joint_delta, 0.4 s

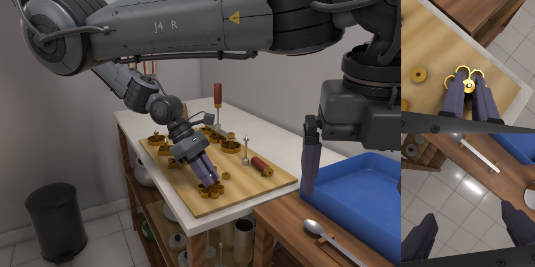R joints 20 1 21 82 14 -99 72, 529 -377 238, 9 13 -99, 96 -28 5, 94. L joints -12 -9 -30 73 11 -29 164, 369 -61 51, 51 -31 -80, -52 -85 0, 17. Torso joints 657. Base. Camera 347 -641 417, 0 92 -38, 100 -1 -3

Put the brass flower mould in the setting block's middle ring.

R500500500499500501500500 L472500503569514455456483
